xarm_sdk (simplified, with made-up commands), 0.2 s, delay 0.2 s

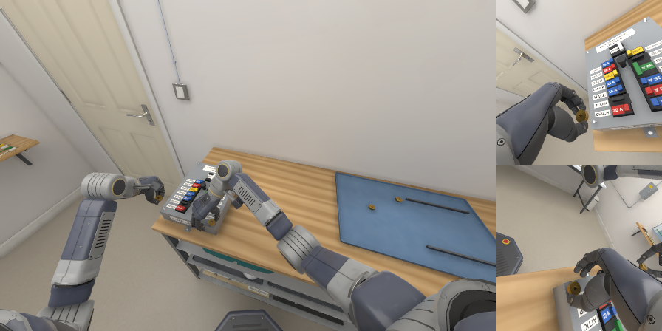R 433 131 84, 0 0 -100, -49 87 0, 40, tips 13 16 125, 24 71 125, 6 71 125, -10 40 66, -21 39 60. L 515 324 144, 0 0 -100, -100 1 0, 17, tips 14 -31 124, 24 -63 125, 6 -63 125, -10 -43 56, -22 -42 51. Base. Head -3 43. Camera 117 -3 671, 73 -4 -68, -5 -100 0
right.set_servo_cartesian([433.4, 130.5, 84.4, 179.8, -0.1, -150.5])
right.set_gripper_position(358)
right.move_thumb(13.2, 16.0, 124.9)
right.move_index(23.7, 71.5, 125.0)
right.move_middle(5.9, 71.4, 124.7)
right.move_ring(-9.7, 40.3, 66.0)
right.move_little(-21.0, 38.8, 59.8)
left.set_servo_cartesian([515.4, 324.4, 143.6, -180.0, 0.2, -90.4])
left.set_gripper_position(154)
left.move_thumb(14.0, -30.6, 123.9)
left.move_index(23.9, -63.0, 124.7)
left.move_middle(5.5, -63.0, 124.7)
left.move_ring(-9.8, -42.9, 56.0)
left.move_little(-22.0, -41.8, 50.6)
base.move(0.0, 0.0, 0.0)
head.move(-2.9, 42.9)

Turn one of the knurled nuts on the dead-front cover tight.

right.set_servo_cartesian([435.3, 128.0, 84.5, 179.8, -0.2, -150.5])
right.set_gripper_position(292)
right.move_thumb(15.8, 19.6, 124.0)
right.move_index(23.7, 67.5, 125.0)
right.move_middle(5.9, 67.4, 124.7)
right.move_ring(-9.7, 40.3, 65.7)
right.move_little(-20.7, 38.7, 59.8)
left.set_servo_cartesian([515.5, 324.7, 143.6, -180.0, 0.1, -90.4])
left.set_gripper_position(21)
left.move_thumb(15.2, -42.4, 120.8)
left.move_index(22.9, -56.1, 123.0)
left.move_middle(5.6, -58.0, 122.6)
left.move_ring(-9.9, -42.2, 55.8)
left.move_little(-21.7, -41.9, 50.6)
base.move(-0.2, 0.0, 0.0)
